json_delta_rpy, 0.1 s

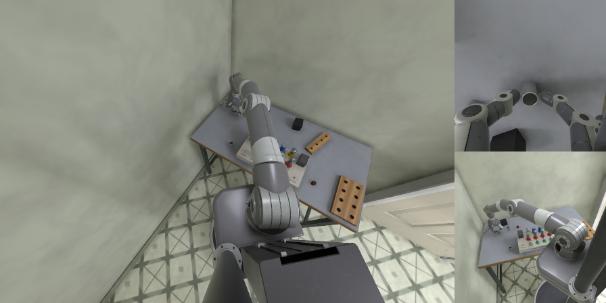R 832 -45 844, 6 -1 -100, 78 62 4, 33, tips 0 -29 176, 30 124 157, 0 27 178, -30 122 159. Camera 5 146 1728, 48 -8 -87, -16 -99 0

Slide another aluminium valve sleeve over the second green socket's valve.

{"arm": {"position": {"x": -0.1, "y": 0.0, "z": -1.4}, "grip": 0.16, "thumb": {"thumb_x": 0.0, "thumb_y": 1.2, "thumb_z": 0.0}, "middle": {"middle_x": 0.0, "middle_y": -1.4, "middle_z": 0.0}}}
